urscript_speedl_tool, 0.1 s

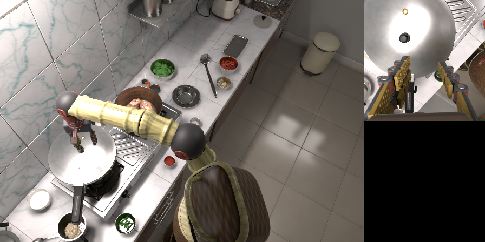R -336 1138 580, -1 100 1, 99 1 14, 50. Base. Camera 1618, 4 85 52, 100 -4 0

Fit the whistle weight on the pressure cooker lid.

halt
